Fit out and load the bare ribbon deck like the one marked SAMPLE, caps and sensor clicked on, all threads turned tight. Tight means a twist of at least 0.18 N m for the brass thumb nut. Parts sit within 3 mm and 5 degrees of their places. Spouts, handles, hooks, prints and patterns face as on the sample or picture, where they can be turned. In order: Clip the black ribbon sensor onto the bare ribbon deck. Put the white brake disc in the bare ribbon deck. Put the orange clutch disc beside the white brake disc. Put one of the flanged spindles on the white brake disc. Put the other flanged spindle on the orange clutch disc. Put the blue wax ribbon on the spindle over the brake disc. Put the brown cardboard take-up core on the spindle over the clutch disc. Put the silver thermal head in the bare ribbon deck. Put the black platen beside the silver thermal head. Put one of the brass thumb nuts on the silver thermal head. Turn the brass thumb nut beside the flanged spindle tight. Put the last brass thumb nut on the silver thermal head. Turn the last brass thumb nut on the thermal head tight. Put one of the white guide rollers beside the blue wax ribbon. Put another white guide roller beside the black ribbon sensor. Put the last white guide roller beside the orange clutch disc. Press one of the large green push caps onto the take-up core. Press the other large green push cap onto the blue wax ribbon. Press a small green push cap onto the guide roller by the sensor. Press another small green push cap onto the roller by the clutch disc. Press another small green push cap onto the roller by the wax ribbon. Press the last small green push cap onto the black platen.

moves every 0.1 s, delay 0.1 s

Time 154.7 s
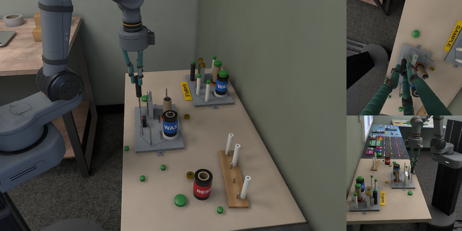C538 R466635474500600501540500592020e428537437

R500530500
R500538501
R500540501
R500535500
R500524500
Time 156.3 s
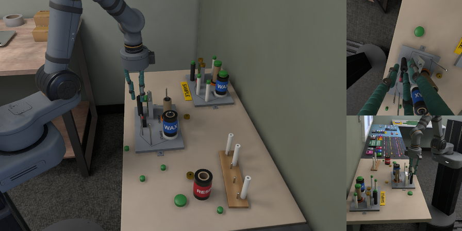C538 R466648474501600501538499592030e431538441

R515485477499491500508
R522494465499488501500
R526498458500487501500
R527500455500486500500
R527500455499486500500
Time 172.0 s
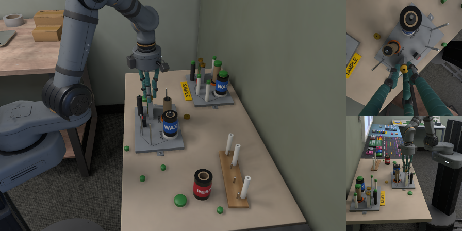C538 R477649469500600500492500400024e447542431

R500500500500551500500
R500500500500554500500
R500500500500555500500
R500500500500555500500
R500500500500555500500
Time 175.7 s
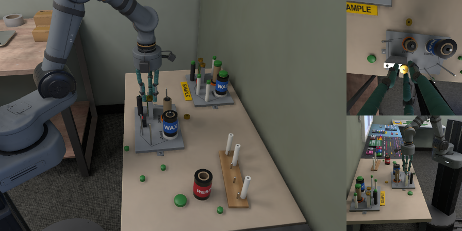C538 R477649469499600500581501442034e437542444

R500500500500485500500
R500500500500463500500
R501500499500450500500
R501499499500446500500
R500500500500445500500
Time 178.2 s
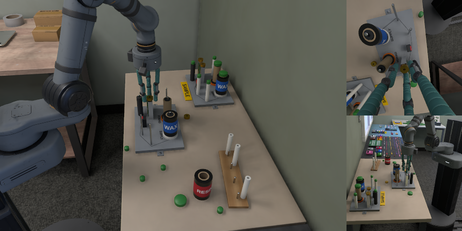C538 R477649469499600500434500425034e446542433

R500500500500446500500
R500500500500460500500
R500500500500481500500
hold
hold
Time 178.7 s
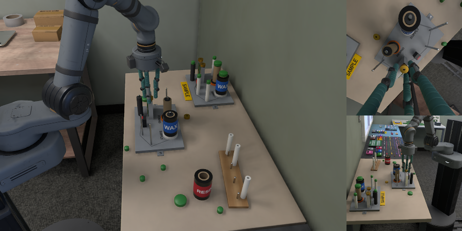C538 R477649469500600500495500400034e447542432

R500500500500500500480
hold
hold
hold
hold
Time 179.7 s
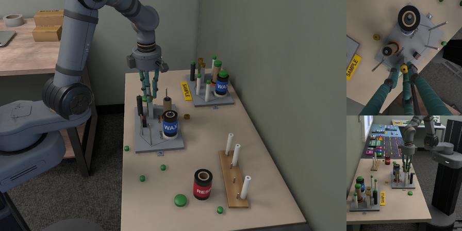C538 R477649469500600500480500402024e447542432

R500500500500554500500
R500500500500555500500
R500500500500555500500
R500500500500555500500
R500500500500555500500
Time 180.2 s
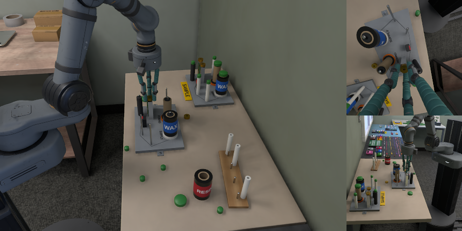C538 R477649469500600500407500464024e445541434

R500500500500555500500
R500500500500555500500
R500500500500555500500
R500500500500555500500
R500500500500555500500
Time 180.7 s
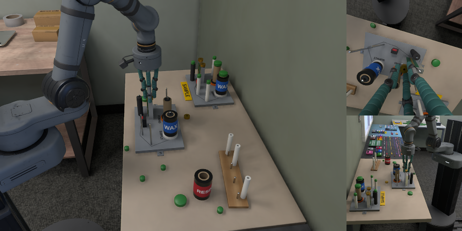C538 R477649469500600500420500560024e443541437

R500500500500555500500
R501500500500555500500
R501500500500555500500
R501500500500555500500
R501500500500555500500
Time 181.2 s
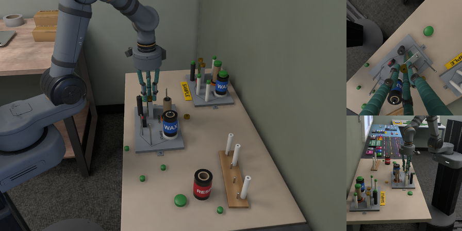C538 R477649469499600500509500600024e441541439

R501500499500554500500
R501500499500554500500
R501500499500555500500
R501500499500555500500
R501500499500555500500
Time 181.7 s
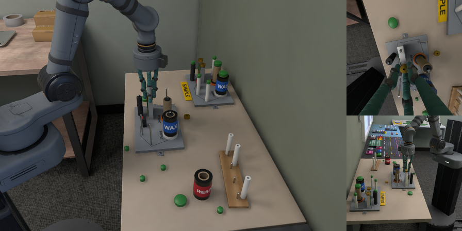C538 R477649469499600500589501545024e439541442

R501500499500555500500
R501500499500555500500
R501500499500555500500
R501499499500541500500
R501499499500519500500
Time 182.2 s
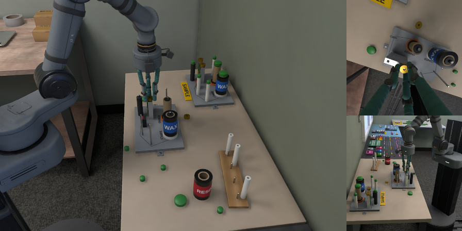C538 R477649469499600500586501449024e436542444

hold
hold
R501499499500499500510
R501499499500499500509
hold
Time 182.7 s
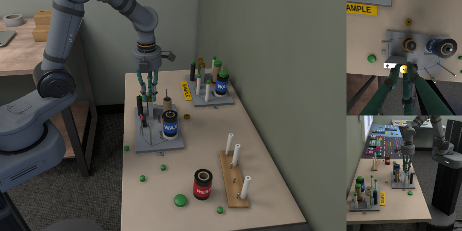C538 R477649469499600500581501442026e436542444

hold
R499501501500495500500
R499501501500475500500
R500500500500456500500
R500500500500447500500
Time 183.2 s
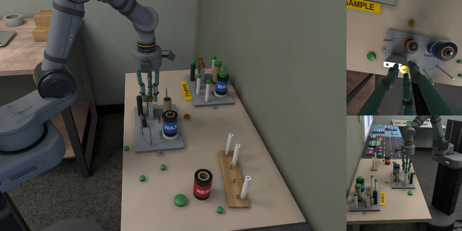C538 R477649469499600500593501463033e437542444

R500500500500445500500
R500500500500445500500
R500500500500445500500
R500500500500445500500
R500500500500445500500
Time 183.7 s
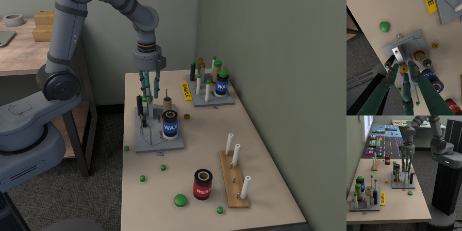C538 R477649469500600500580500559033e439541442

R500500500500445500500
R500500500500446500500
R500500500500446501500
R500500500500445501500
R500500500500445500500
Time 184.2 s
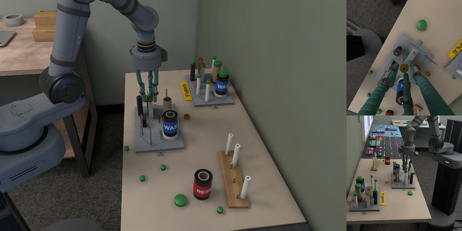C538 R477649469500600500492500600033e442541439

R500500500500445500500
R500500500500445500500
R500501500500446501500
R500501500500446501500
R500500500500445500500
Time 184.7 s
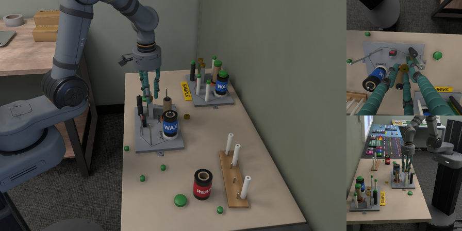C538 R477649469500600500411500546033e444541436

R500500500500445500500
R499500500500445500500
R500500500500445501500
R500500500500446501500
R500500500500446500500
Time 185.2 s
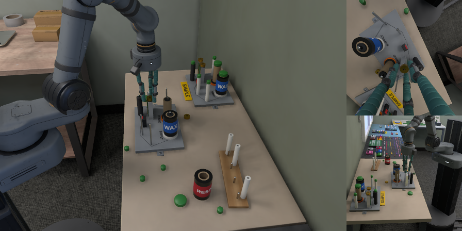C538 R477649469499600500414499449033e446542434

R500500501500445500500
R500500500500445500500
R500501500500450500500
R500500500500470500500
R500500500500490500500
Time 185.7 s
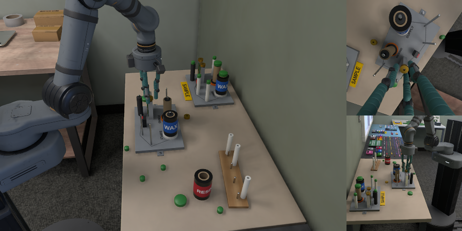C538 R477650469500600500491500400033e447542432

hold
hold
R500500500500500500480
hold
hold
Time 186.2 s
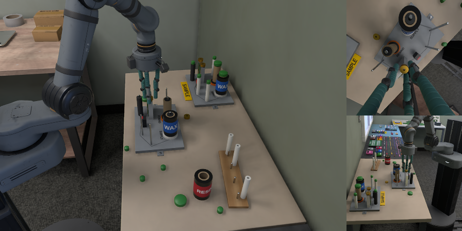C538 R477650469500600500495500400030e447542432

hold
hold
hold
R500500500500505500500
R500500500500525500500
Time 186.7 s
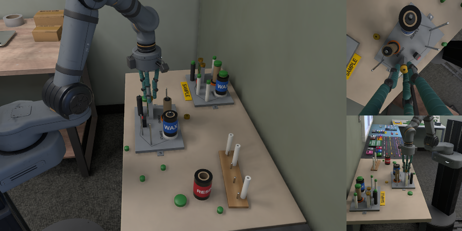C538 R477650469500600500492500400024e447542432

R500500500500545500500
R500500500500553500500
R500500500500554500500
R500500500500555500500
R500500500500555500500
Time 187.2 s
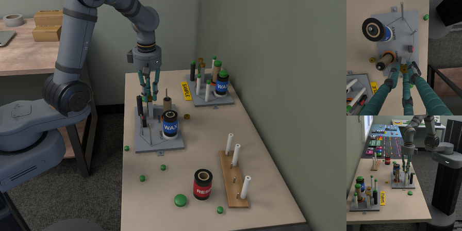C538 R477650469499600500411499455024e446542434

R500499500500555500500
R500499500500555500500
R500499500500555500500
R500499500500555500500
R500499500500555500500
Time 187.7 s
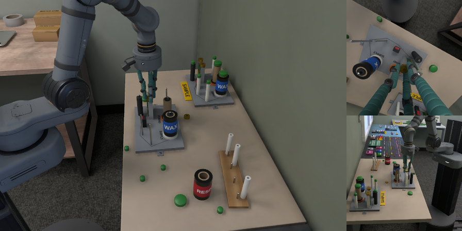C538 R477650469499600500410499543024e444541436

R500499500500555500500
R500499500500555500500
R500499500500555500500
R500499500500554500500
R500499499500554500500
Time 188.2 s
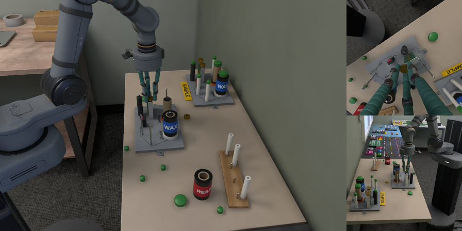C538 R477650469499600500489500599024e442541439

R500499499500555500500
R500499499500555500500
R500499499500555500500
R500499499500555500500
R501499499500555500500
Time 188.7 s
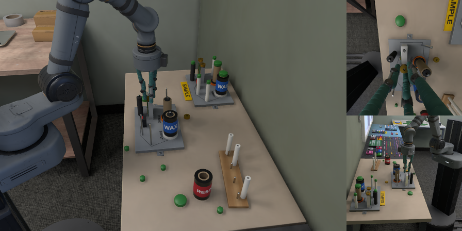C538 R477650469499600500579500562024e439541442

R501499499500555500500
R501499499500555500500
R501499499500554500500
R501499499500554500500
R501499499500550500500
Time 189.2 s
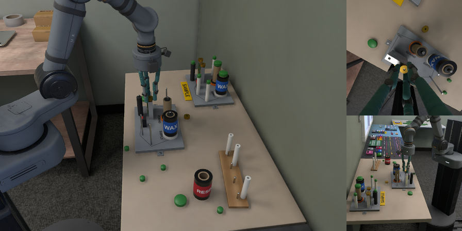C538 R477650469500600500594501466024e437542444

R501499499500531500500
hold
hold
R500500500500500500500
hold
hold
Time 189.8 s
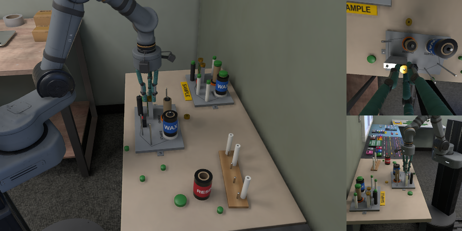C538 R477650469500600500581500441024e436542445

hold
hold
R500500499500500500510
hold
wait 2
R500500501500489500500
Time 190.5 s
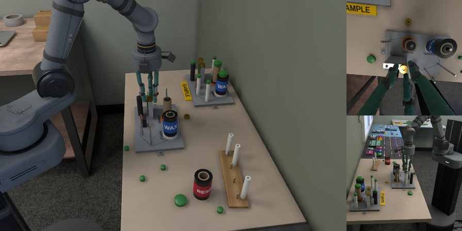C538 R477650469500600500581500441034e436542445

R500499501500468500500
R500499500500452500500
R501499499500446500500
R501500500500445500500
R500500500500446500500
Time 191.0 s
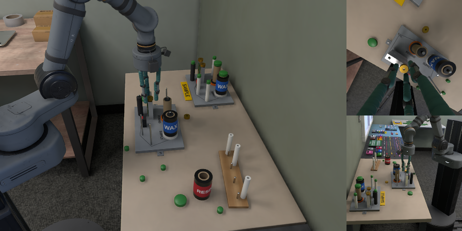C538 R477649469500600500600500508034e438541443

R499500500500446500500
R500500500500445500500
R500500500500445500500
R500500500500446501500
R500500500500446501500
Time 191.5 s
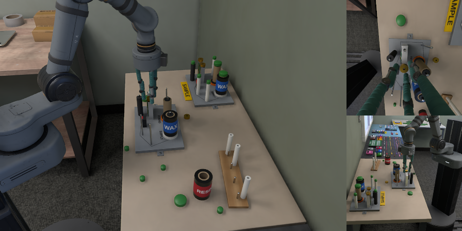C538 R477649469500600500546500589034e440541441

R501500500500446500500
R500500500500446500500
R500500500500446500500
R500500500500446500500
R500500500500445501500
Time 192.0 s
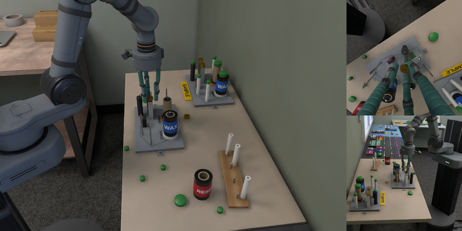C538 R477649469500600500442500581034e442541438

R500500500500445501500
R500500501500446500500
R500500501500456500500
R500500500500477500500
hold
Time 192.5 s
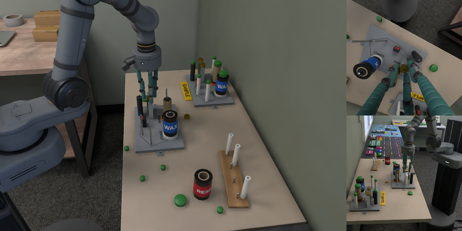C538 R477649469500600500401500515034e444541436

hold
hold
R500500500500500500480
hold
hold
hold
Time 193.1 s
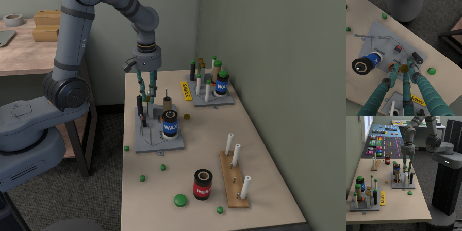C538 R477650469500600500401500513025e444541436

R500500500
hold
R500500500500510500500
R500500500500532500500
R500500500500549500500
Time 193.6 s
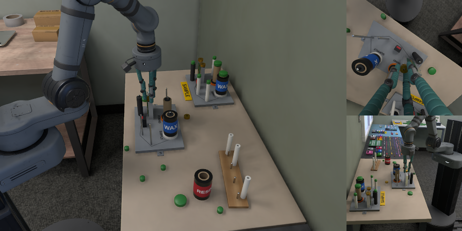C538 R477650469500600500403500525024e443541436

R500500500500555500500
R500500500501556500500
R501500500501556500500
R501499500500555500500
R501499500500555500500
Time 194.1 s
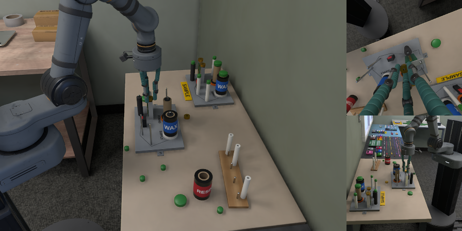C538 R477650469500600500470500595024e441541439

R501499500500556500500
R501499500500556500500
R501499499500556500500
R501499499500555500500
R501499499500555500500
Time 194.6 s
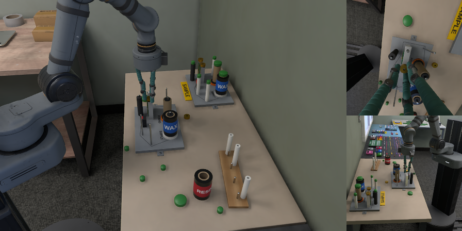C538 R477650469499600500566501575024e439541442

R501499499500556500500
R501499499500556500500
R501499499500556500500
R501499499500556500500
R501499499500555500500
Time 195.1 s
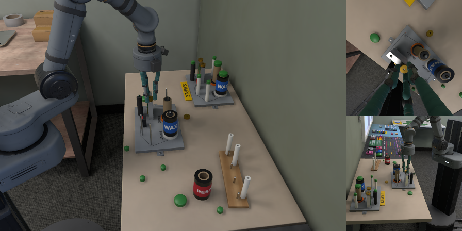C538 R477650469499600500598501482024e437542444

R501499499499545500500
R501499499499524500500
hold
hold
R500500500500500500500
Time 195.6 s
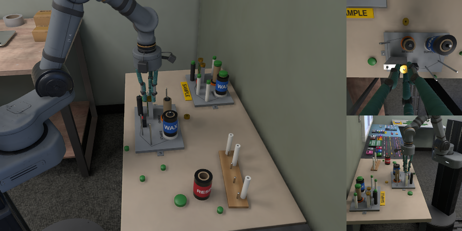C538 R477650469499600500576501435024e436542446

hold
hold
hold
R500500500500499500510
hold
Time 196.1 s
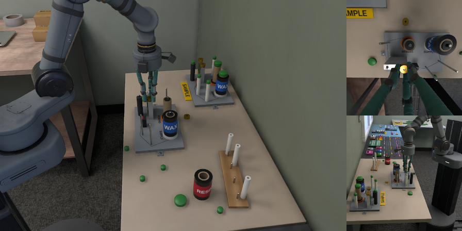C538 R477650469499600500576501435028e436542446

R500500499500500500500
hold
R500500500500499500500
R500500500500484500500
R500500500500463500500
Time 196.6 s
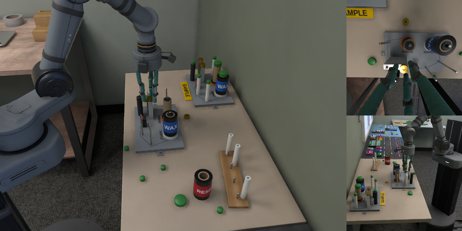C538 R477650469499600500582501442034e436542445

R500499500500450500500
R500499500500447500500
R500500500500447500500
R500500500500447500500
R500500500500447500500
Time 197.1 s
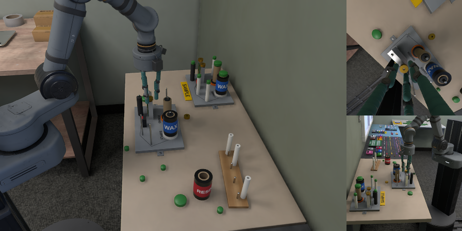C538 R477649469500600500594500533034e438541443

R500500500500447500500
R500501500500447500500
R500500500500446500500
R500500500500446501500
R500500500500447501500
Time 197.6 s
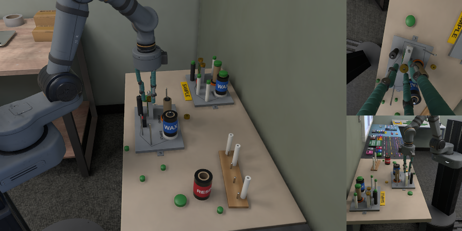C538 R477650469500600500524500597034e440541441

R500500500500447500500
R500500500500447500500
R500500500500447500500
R500500500500447501500
R500500500500447501500
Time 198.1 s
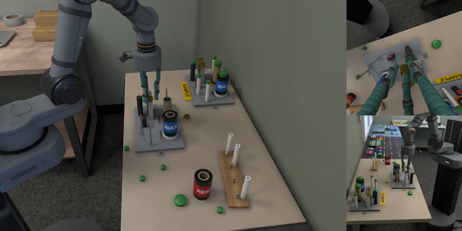C538 R477650469500600500432500574034e442541438

R500500500500447501500
R500500500500447500500
R500501500501447500500
R500501500500462500500
R500500500500484500500
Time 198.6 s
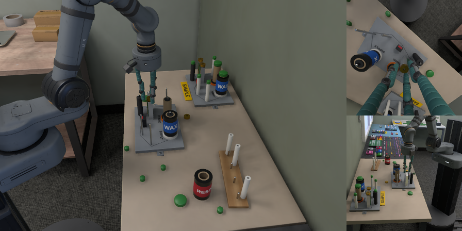C538 R477650469500600500400500492034e444541436

hold
hold
R500500500500500500480
hold
R500500500
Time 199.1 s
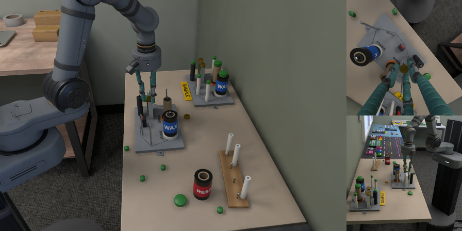C538 R477650469500600500401500489025e444541436

hold
hold
hold
R500500500500501500500
R500500500500516500500
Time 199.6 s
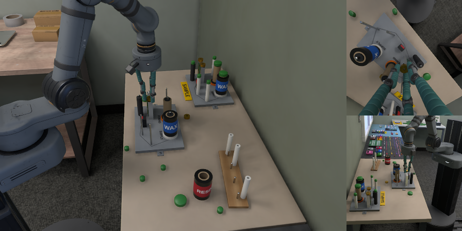C538 R477650469500600500401500490024e444541436

R500500500500537500500
R500500500500550500500
R500500500500553500500
R500500500500553500500
R500500500500553500500
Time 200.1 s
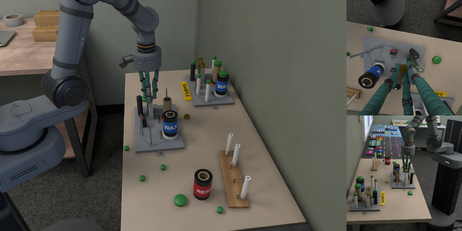C538 R477650469500600500426500567024e442541438

R500500500500553500500
R500500500500553500500
R500500500500554500500
R500500500500498500500
hold
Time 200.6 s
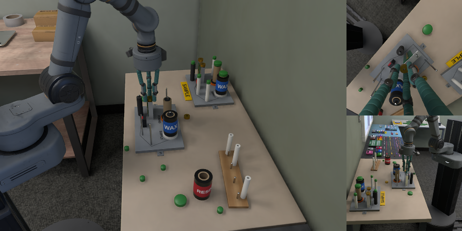C538 R477650469500600500485500599024e441541440

hold
hold
hold
R500500500500512500500
R500500500500522500500
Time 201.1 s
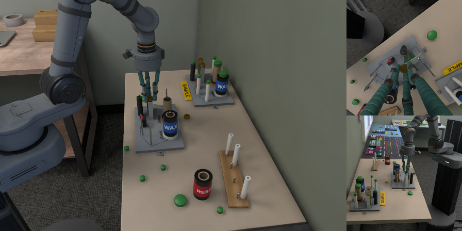C538 R477650469500600500480500598024e441541440

R500500500500518500500
hold
hold
R500500500500502500510
hold
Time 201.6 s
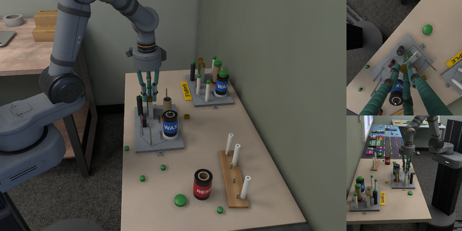C538 R477650469499600500495500600026e441541440

hold
hold
R500499500
R500492500
R501484500500499500500
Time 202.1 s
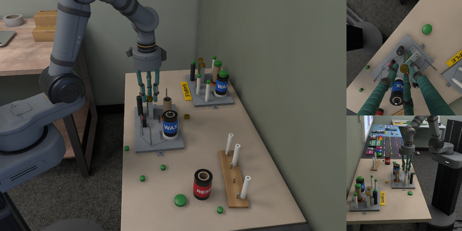C538 R477649469500600500495500600034e440541440

R507476500500493500500
R514474501500487500505
R522482502500483500500
R527492502500482500500
R529499502500481501500
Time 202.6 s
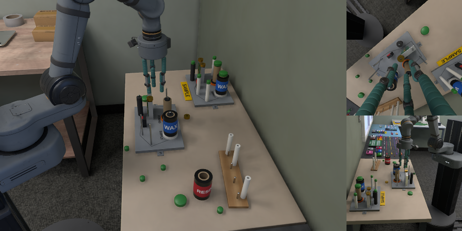C538 R487638470500600500469500595039e443541437

R530501502500481500500
R529503502500481500500
R528504502500482500500
R527507502500482499500
R527511502500482499500
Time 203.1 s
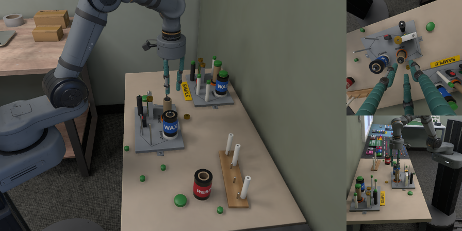C538 R501640471499600500441500581039e456547440

R525515502501481499500
R524520502501481500500
R521528502501482499500
R518536502500483499500
R512543501500485499500
